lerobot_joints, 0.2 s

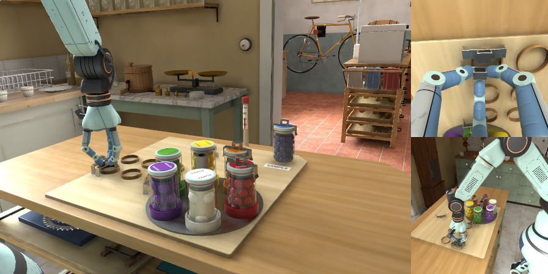R joints -20 33 109 -2 34 55, 444 168 49, 0 0 -100, 84 -54 0, 19, tips 0 -18 146, 16 10 146, -13 8 145. Torso joints 318. Base. Camera -143 -511 366, 81 51 -30, 52 -85 -4
{"j1.pos": -20.4, "j2.pos": 32.7, "j3.pos": 108.9, "j4.pos": -2.4, "j5.pos": 34.3, "j6.pos": 55.2, "grip.pos": 13, "thumb_x.pos": 0.0, "thumb_y.pos": -18.0, "thumb_z.pos": 146.4, "index_x.pos": 15.9, "index_y.pos": 10.4, "index_z.pos": 146.5, "middle_x.pos": -13.0, "middle_y.pos": 7.6, "middle_z.pos": 144.8, "t1.pos": 318.3, "forward.pos": 0.0, "left.pos": 0.0, "turn_left.pos": 0.0}

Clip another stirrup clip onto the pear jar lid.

{"j1.pos": -20.4, "j2.pos": 32.7, "j3.pos": 108.9, "j4.pos": -2.4, "j5.pos": 34.3, "j6.pos": 55.2, "grip.pos": 0, "thumb_x.pos": 0.0, "thumb_y.pos": -9.7, "thumb_z.pos": 141.7, "index_x.pos": 5.4, "index_y.pos": 2.2, "index_z.pos": 139.8, "middle_x.pos": -5.3, "middle_y.pos": 3.7, "middle_z.pos": 140.3, "t1.pos": 318.3, "forward.pos": 0.1, "left.pos": 0.0, "turn_left.pos": 0.0}
